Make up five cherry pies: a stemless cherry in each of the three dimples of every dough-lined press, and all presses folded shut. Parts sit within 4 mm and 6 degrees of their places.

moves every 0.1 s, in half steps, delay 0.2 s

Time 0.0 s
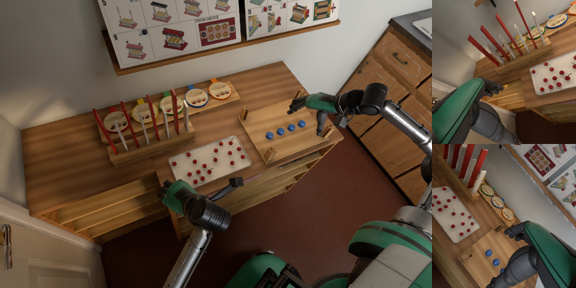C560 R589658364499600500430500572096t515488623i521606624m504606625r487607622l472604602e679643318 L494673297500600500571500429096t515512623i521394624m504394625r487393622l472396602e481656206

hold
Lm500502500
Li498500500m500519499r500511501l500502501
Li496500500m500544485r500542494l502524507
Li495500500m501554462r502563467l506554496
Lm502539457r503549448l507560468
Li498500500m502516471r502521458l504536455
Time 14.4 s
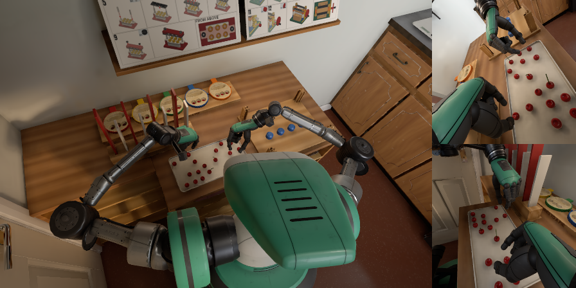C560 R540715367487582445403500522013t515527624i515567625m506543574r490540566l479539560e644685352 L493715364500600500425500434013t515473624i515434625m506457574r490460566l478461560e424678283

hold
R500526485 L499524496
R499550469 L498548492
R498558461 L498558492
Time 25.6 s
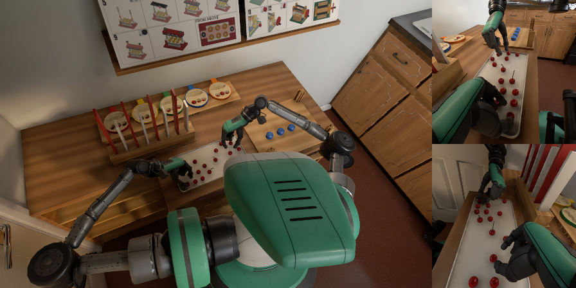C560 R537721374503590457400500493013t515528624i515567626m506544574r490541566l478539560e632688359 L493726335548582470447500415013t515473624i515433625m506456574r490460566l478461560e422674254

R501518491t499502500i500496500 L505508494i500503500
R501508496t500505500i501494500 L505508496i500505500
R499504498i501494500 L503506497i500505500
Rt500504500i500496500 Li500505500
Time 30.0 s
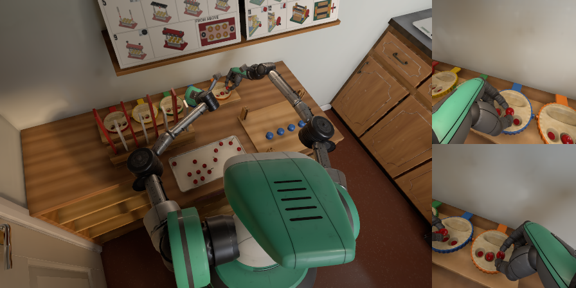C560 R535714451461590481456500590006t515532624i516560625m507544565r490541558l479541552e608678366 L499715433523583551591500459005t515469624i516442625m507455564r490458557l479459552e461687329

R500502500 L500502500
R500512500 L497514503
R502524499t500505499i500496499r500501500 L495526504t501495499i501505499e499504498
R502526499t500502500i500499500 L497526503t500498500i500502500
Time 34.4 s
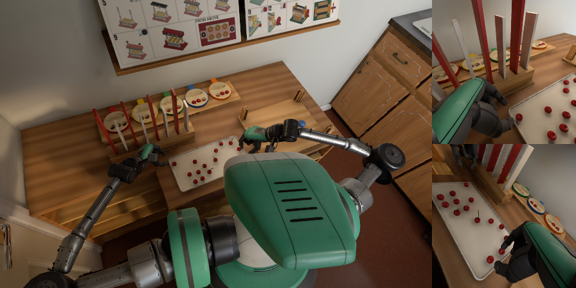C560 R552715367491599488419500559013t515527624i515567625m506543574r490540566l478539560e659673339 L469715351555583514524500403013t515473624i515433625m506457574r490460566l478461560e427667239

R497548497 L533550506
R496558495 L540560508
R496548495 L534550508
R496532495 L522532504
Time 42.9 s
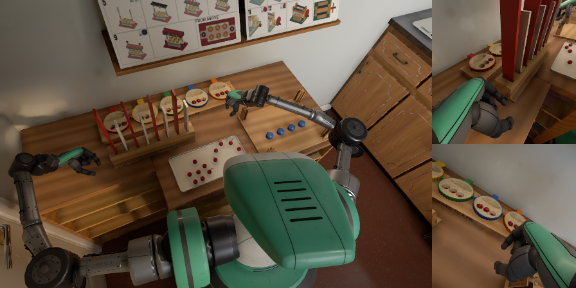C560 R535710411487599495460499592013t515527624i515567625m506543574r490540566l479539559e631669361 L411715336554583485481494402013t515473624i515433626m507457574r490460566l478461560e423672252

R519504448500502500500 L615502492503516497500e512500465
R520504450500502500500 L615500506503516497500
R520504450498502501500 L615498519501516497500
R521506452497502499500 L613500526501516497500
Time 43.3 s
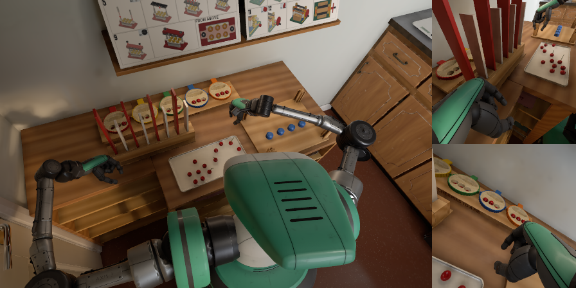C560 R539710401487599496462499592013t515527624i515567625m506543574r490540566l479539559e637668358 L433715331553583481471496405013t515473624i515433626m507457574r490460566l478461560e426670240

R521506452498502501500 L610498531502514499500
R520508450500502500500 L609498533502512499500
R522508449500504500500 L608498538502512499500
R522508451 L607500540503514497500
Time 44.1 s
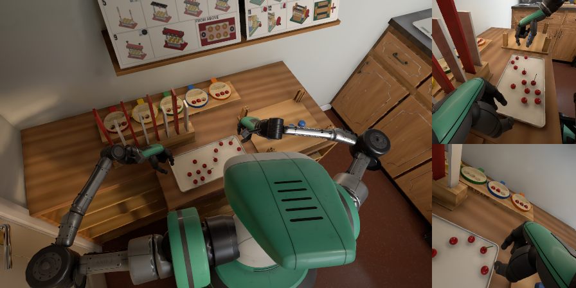C560 R547714381486599495465499594013t515527624i515567625m506543574r490540566l479539559e648670350 L477715343549582472451499413013t515473624i515433626m507457574r490460566l478461560e422673253

R504502486 L527498513502506499500
hold
L500500500
hold
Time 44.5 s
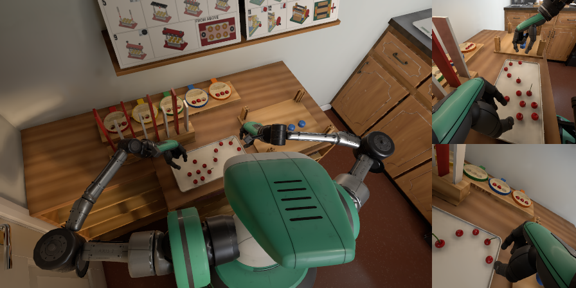C560 R549714376485599495466500594013t515527624i515567625m506543574r490540566l479539559e650670348 L487715347547583470447500415013t515473624i515433626m507457574r490460566l478461560e421675263

hold
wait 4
R497524499 L516526491
R495550497 L529550480
R492558496 L535558477
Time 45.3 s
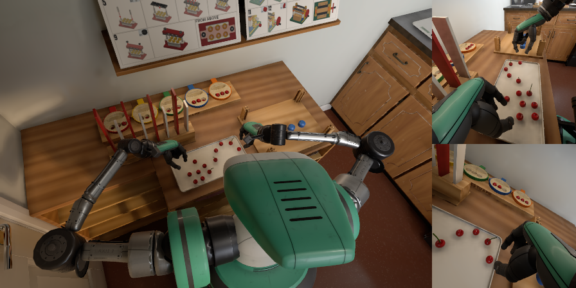C560 R549715376486599495466500594013t515527624i515567625m506543574r490540566l479539559e650670348 L487715347548583470447500415013t515473624i515433626m507457574r490460566l478461560e421675263

R492548496 L529546480
R495532497 L519532488
R497518499t500503500 L510518493t500497500i500504500
R499508498t500505500i500497501 L505508496t500495500i500506500
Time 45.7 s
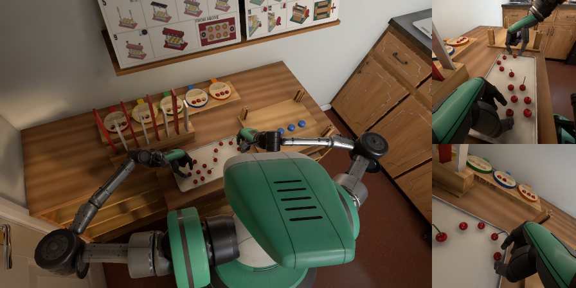C560 R548726376486599494466500594013t515527624i515567625m506543574r490540566l479539559e649674349 L493726343547583470447500415013t515473624i515433626m507457574r490460566l478461560e422677263

Rt500505500 L503504497i500506500
Rt500504500i500496500 Lt500496500i501504500
R500500500t500501500i500496500 Lt500498499i501504499
Rt501504499i501494499m500500499r500500499 Lt500494498i501508497m500500497r500500498l501499498
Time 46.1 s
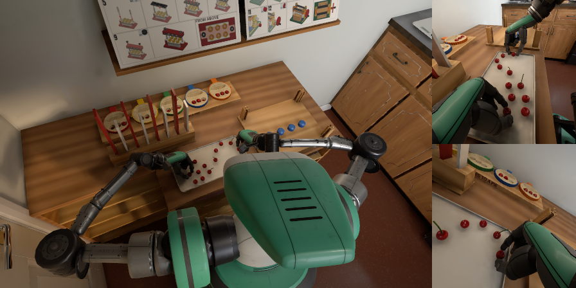C560 R547727376486599495466500594008t515532624i515565626m506543574r490540566l479539559e649675350 L494728342547583470447500415006t515469624i515438626m507457574r490460566l478461560e422677262

Rt501507498i501492498m500500497r500500497l500500497 Lr500500497
R500498500l501500497 L500498500t501492498m500500497r500500497l501499497
R500486500t500507498i501493498m500500497r500500497 L500486500i501506499m500500497r500500497
R500472500m500500497r500500497l501501498 L500470500m500500497r500500497l500500498
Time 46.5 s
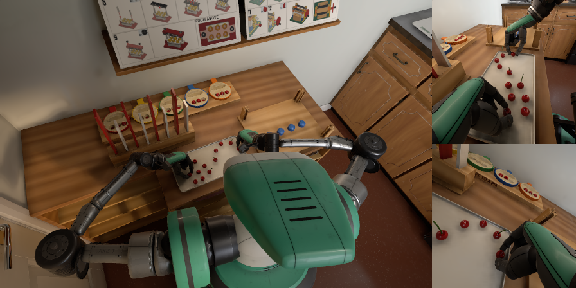C560 R547727376486599495466500594005t515533624i515562625m507544572r490540564l479539558e649675350 L494728342547583470447500415005t515468624i516440625m507457572r490460564l479460558e422677262

R502456499m500500497l500500498 L494456495502498499500m500500497r500500497l500500498
R500448500m500500497r500500497l500500498e500474500 L486448490502496499500
R493448511m500500497l500500498 L464450480501494497500i501507498m500500497r500499498l500499498
R484458524 L442458474501492497500
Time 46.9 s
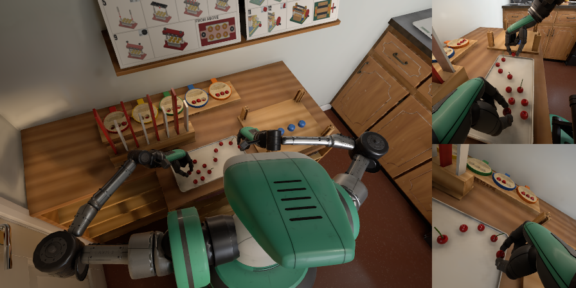C560 R548721376486599495466500594004t515533624i516562625m507544568r490540561l479540555e649673350 L493721342548583471448501415005t515468624i516440626m507456568r490460560l479460555e422676261

R475474535m500501498r500501498l500501499 L417468469499490498500
R469490543 L402474468499488498500m500499498r499499499l500499499
R467498548 L394476468499488498500
R467500548t501507498m500500499r500501499l500501499 L392478471499490498500
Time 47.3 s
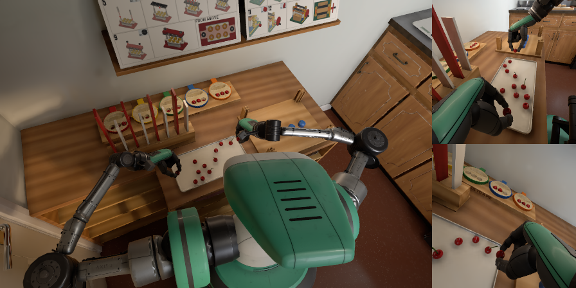C560 R544714381486599494466500594005t515533624i516562625m507545565r490541559l479540553e646669352 L480713337550583475453502412005t515468624i516440626m507456566r490459559l479459553e423672249

R467500548 L392480475500490500500e515494466
R469502547 L391482480500488500500e510502478
R469500547 L388486485498488501500
R469500547 L388488491497488499500
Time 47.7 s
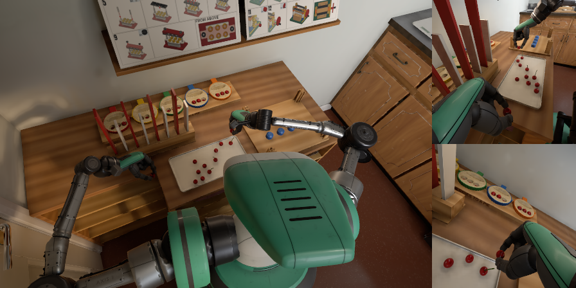C560 R537714391486599494466501594005t515534624i516562625m507545564r490542557l478541552e639670357 L458709331553582480461503408005t515468624i516440626m507455564r490459558l478458553e427668238

R467500548 L389492501497486499500
R467500548e461494516 L388492512498486501500
R467500548 L393494525498486501500
R469498547 L398496542498486501500
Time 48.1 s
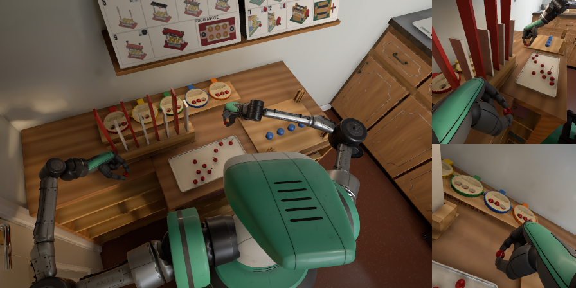C560 R531714401486599494466501594005t515534624i516562625m507545564r490542557l478541552e631670361 L435706330556581484470502405005t515468624i516440626m507455564r490459558l478458553e427669237

R469500547502500499500 L410498561498484501500
R469500549 L424498578498484501500
R467500548 L441502594498484501500
R469500547 L459504603499486503500
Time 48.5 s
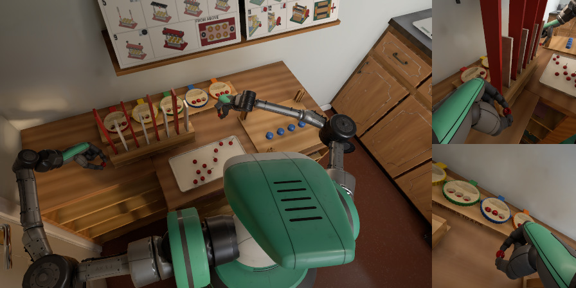C560 R524714411486599494466501594005t515534624i516562625m507545564r490542557l478541552e623669364 L415705340558581489480501402005t515468624i516440626m507455564r490459558l478458553e423671249

R469500547 L478508610499486503500
R469498547e452498507 L491510614499486503500
R469498547e449496505 L506516613499486503500
R469498547e449498503 L516520610501486504500e516502585
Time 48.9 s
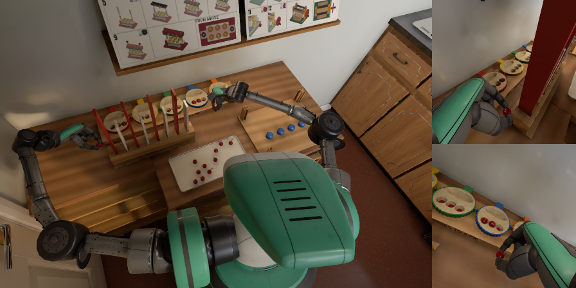C560 R518714421486599494466501594005t515534624i516562625m507545564r490542557l478541552e613670366 L408707361559581494490500400005t515468624i516440626m507455564r490459558l478458553e421675269

R467500548 L524524605501486504500
R466498546 L530524595501488504500
R470500545 L531524574501488504500
R473498540 L525518553501490504500
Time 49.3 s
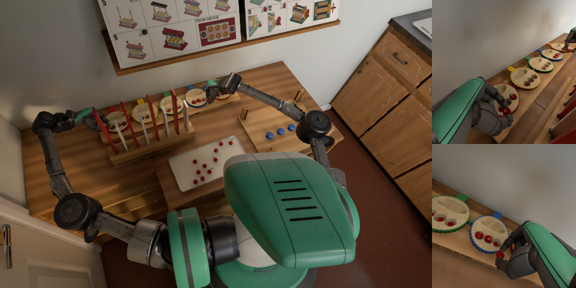C560 R511714431486599494466501594005t515534624i516562625m507545564r490542557l478541552e602670367 L411711382558581499499499400005t515468624i516440626m507455564r490459558l478458553e425676287

R482498524 L515510527
hold
L502498499503498501500
hold
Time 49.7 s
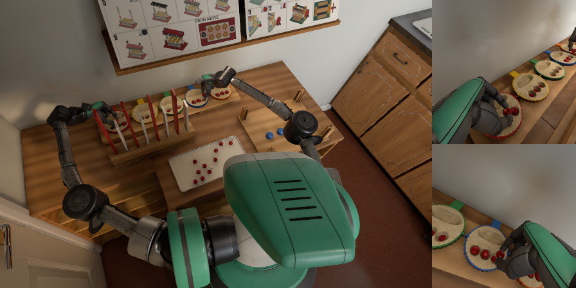C560 R507714438486599494466501594005t515534624i516562625m507545564r490542557l478541552e590671366 L414715392557582502504499400005t515468624i516440626m507455564r490459558l478458553e427678294

hold
R499514498 L497514499
R501526497t501505499i501494498 L497526497t501495499i500505498r500499499
R501528497t500502500i500498500 L499526498t500498500i500502500r500499500
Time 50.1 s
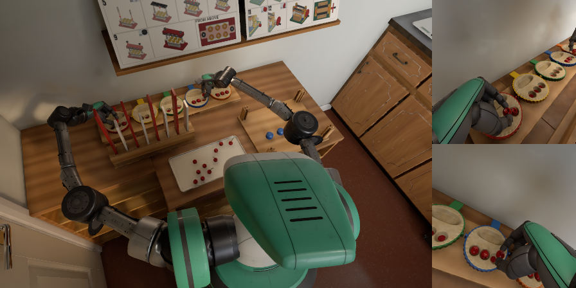C560 R507714437486599495466500594005t515534624i516562625m507545564r490542557l478541552e590671366 L415714392556583503505500400005t515468624i516440626m507455564r490459558l478458553e427678293

R499516498t500499500i500501500 L500516500t500501500i500499500r500501500
R500508500t500499500i500501500 L500508500t500501500i500499500r500501500
Rt500498500i500502500 L499504498t500502500i500498500
Rt500498500i500502500 Lt500502500i500498500
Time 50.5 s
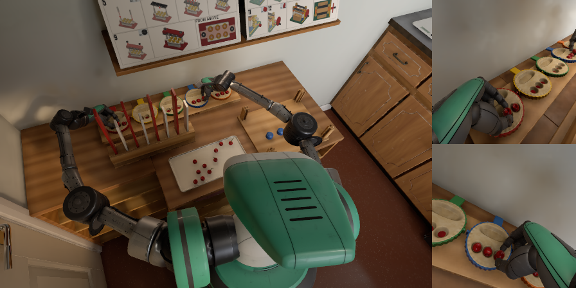C560 R507719437486599495466500594007t515532624i516563626m507545564r490542557l478541552e591673366 L414719392556583503505500400007t515469624i515439626m507455564r490459558l478458552e427680293

R501496496t500497500i500503500 L501498497497500499500t500504500i500495500m500500502r500500502l500501501
R507484481t500497500m500499503r500499503l501498502 L503482484487500500500t500503500m500501505r500501504l501502503
R512474471m500499505r500497503l500499503 L503470470479500500500m499500504l500501502
R511486476t500498500m500501505r500499506l500499504e528486504 L502482474485500500500m499499504r500502503l501502503
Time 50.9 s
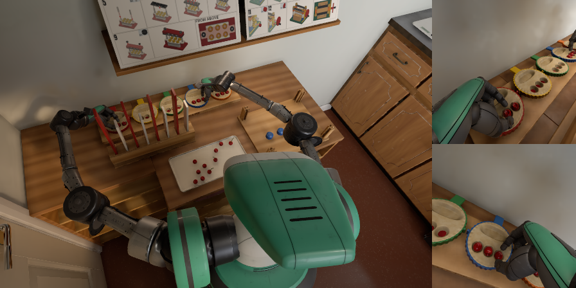C560 R507719437486599495466500594011t515529624i516566626m507545564r490542558l478541552e591674366 L414719391557582502505499400012t515472624i516435626m507455566r490459559l478459553e427680293

R505506488m499501504 L503508489494500500500m500499503r500500502l501502503
R499520498m499501503 L500522500m500500502r500500502
R498514501i499500500r500500502l500500502 L499514503m500500502r500500502l500500502
R500498500m500500502r500500502 L500498500m500500502r500500502
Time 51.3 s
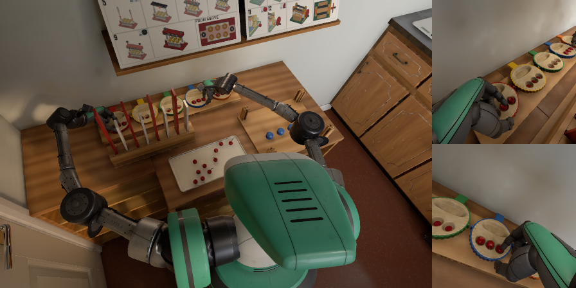C560 R508718433486599495466500594013t515527624i516567626m506545570r490540564l478540556e596672367 L415718387557582495505490401014t515473624i516433626m506455571r490461563l479462557e426678292

R501488497l500500502 L499486496i499499500e498488501
R497478499 L491470490499502498500r500499501l500499501
R497476499m500499501l501499501 L480460477m500501501r500499501
R497482499 L473460448499502498500
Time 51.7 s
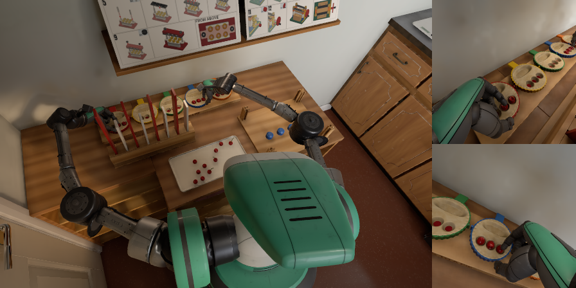C560 R508717433486599495466500594014t515527624i515567626m506545573r490540566l478540558e596672367 L414717387557582494505490401014t515473624i515433626m506455573r490460565l479461559e426678292

R497492497m500499501 L469464420499504498500m500501501
R494498495m500500501 L475470399499504496500
R495498497 L484476390499504496500
R497500497 L496480386499504498500
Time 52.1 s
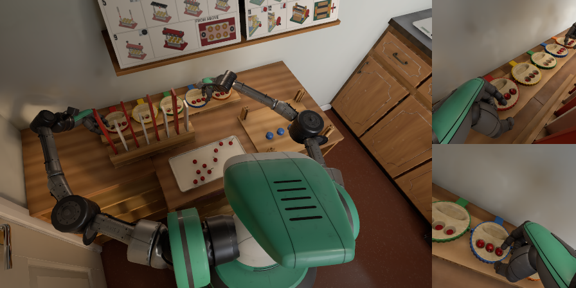C560 R507714432486599495466500594013t515527624i515567626m506543574r490540566l479539559e595671367 L409709375558581493503490401014t515473624i515433626m507456574r490460566l478461559e424675286

R497498497 L509484386501506497500
R497500497 L526490389501506497500
R496498499 L543496395501506497500
R497500497 L563500407501506497500
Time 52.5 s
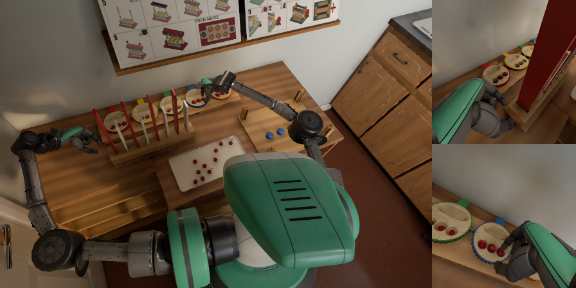C560 R506714432486599495466500594013t515527624i515567626m506544574r490540566l479539559e595671366 L409706352558581492500490400014t515473624i515433626m507457574r490460566l478461559e421674264

R497498497 L581506423503506497500e530488401
R497500499 L597510449503506497500
R496500499 L609512474504508499500
R495500497 L615514498504508499500
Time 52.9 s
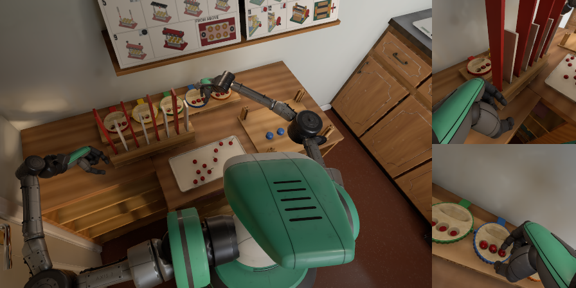C560 R506714431486599495466500594013t515527624i515567626m506544574r490540566l479539559e594671366 L422706334559581491496492400014t515473624i515433626m507457574r490460566l478461559e426670241

L614514517504506499500
R497500497 L611512533504506499500
R496498499 L607512542504506501500
R495500497 L605512547504506501500
